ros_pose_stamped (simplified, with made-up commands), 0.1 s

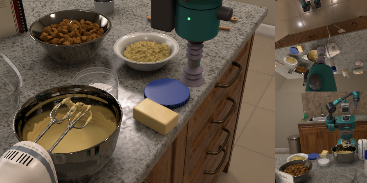R 294 101 386, 0 0 -100, 0 100 0, 40. Camera 177 399 603, 42 -69 -59, -86 -51 -1
pose: {position: {x: 0.2939, y: 0.1008, z: 0.3860}, orientation: {x: 0.001, y: 1.000, z: 0.001, w: 0.000}}
gripper: {position: 0.0400}

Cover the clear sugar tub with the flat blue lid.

pose: {position: {x: 0.3001, y: 0.0881, z: 0.3770}, orientation: {x: 0.001, y: 1.000, z: 0.001, w: 0.000}}
